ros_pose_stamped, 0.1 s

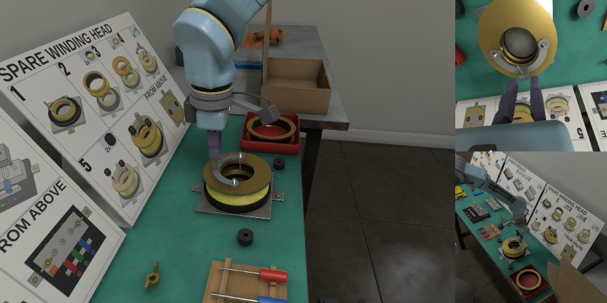R 462 -300 881, -1 1 -100, 0 100 1, 22. Camera 370 122 1171, 13 -82 -56, -99 -16 -1
pose: {position: {x: 0.4620, y: -0.3000, z: 0.8813}, orientation: {x: 0.001, y: -1.000, z: -0.003, w: 0.003}}
gripper: {position: 0.0217}

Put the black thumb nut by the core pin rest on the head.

pose: {position: {x: 0.4409, y: -0.2699, z: 0.8967}, orientation: {x: 0.110, y: -0.994, z: -0.003, w: 0.004}}
gripper: {position: 0.0317}
